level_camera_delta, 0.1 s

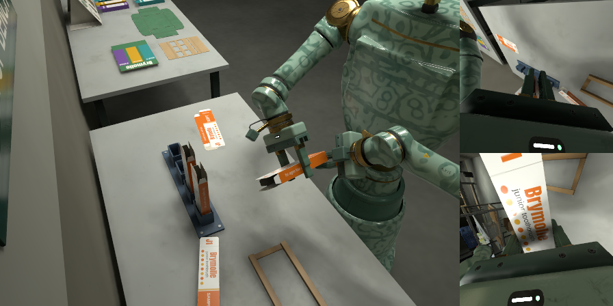R 160 620 579, 34 70 -63, -55 69 47, 52. L 231 646 646, -55 69 47, -1 56 -83, 11. Base. Camera 847, -1 68 73, 100 2 0

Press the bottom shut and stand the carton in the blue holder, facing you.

R500500500500500500496 L495500495500500500500 B500500500
